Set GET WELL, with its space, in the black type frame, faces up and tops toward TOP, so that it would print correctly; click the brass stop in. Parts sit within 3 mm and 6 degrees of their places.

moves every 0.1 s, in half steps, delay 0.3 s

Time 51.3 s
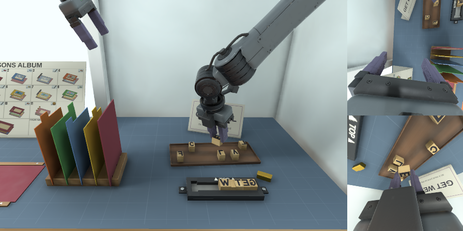C525 R540593408524593529423500563029e586475382 L446521438540589524487531406094e349441399

R481500453500418500500
R481500452500418500500
R480502450500416500500
R481502449500416500500
R481500449498418501500
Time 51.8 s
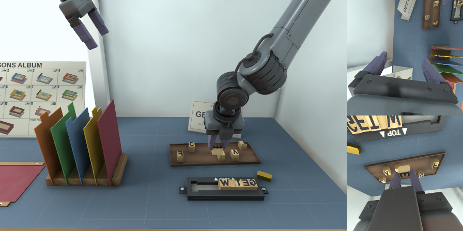C525 R535593394493593537402500480029e588471388 L446521438540589524487531406094e349441399

R482500446498418501500
R482504446498418501500
R485506447500420500500
R489510456500430500500
R493516463498444501500
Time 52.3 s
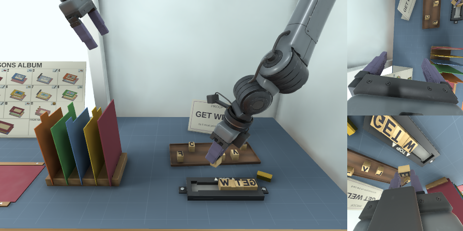C525 R530593381471593523439500421029e590469391 L446521438540589524487531406094e349441399

R495520476498464501500
R496520487500482500500
R498512496499492498500
R500504500
hold
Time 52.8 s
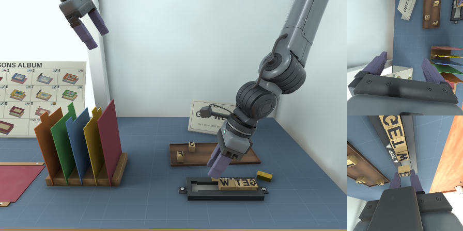C525 R527597370462593502493500400029e587470396 L446521438540589524487531406094e349441399

hold
hold
hold
R502512499501500502500
R501524497
R499524498
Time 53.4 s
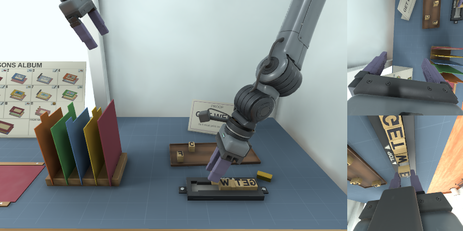C525 R527598369463593501497500400029e586471397 L446521438540589524487531406094e349441399

R503520501
R504518500
R504514500
R502508499
hold
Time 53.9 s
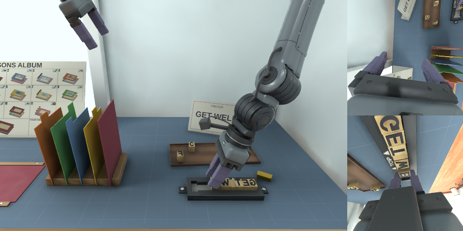C525 R528604369462593501497500400029e583474395 L446521438540589524487531406094e349441399

hold
R502502499500500500513
hold
hold
hold
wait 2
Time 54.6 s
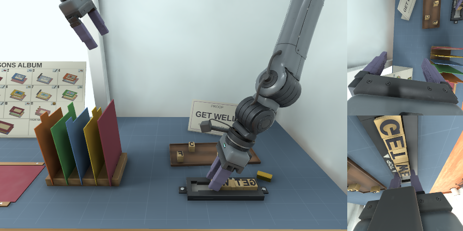C525 R528605369462592501497500400029e582475395 L446521438540589524487531406094e349441399

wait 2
R500478500
R504458509500500496500
R526458539500498482500
R544466570499496471500
R556480591499494462500
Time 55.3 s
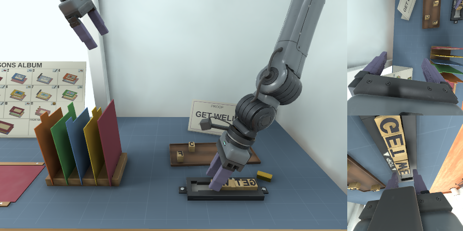C525 R528602369462593501497500400042e583474395 L446521438540589524487531406094e349441399

R560494595499494458500e497472548
R560500598499496458500
R562502599500494455500
R564500598500494455500
R560500595501496457500
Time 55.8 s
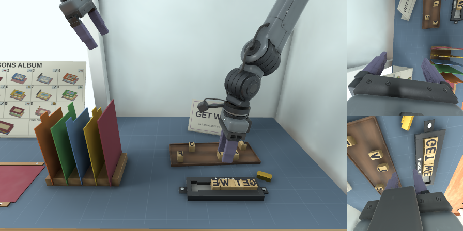C525 R541596390493600500501500400042e588463405 L446521438540589524487531406094e349441399

R553504585502496463500
R544508567501496470500
R533512544501498479500
R520514523501500488500
R510510506499500494500
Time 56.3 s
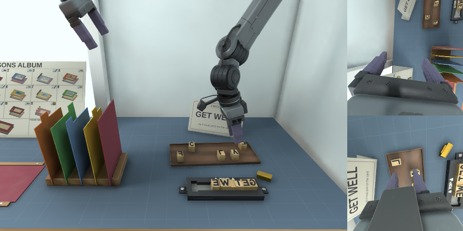C525 R558597417532595503506501400042e579465416 L446521438540589524487531406094e349441399

R503502501
hold
hold
hold
R504512500
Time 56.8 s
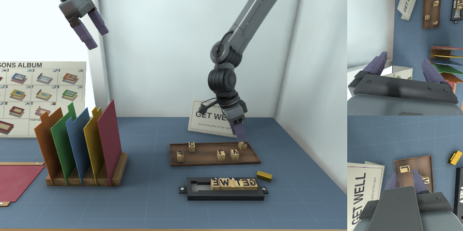C525 R561598420537593503507500400042e576468417 L446521438540589524487531406094e349441399

R509524500
R511528499
R510526502500500500493
R508520503
R505514502
hold
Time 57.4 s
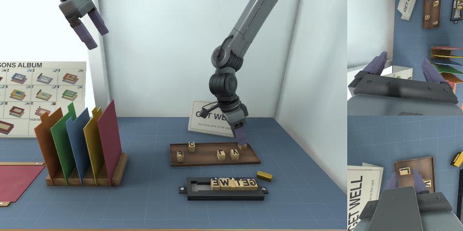C525 R563603420537593502507500400042e573471416 L446521438540589524487531406094e349441399

hold
R500500500500500500486
hold
hold
hold
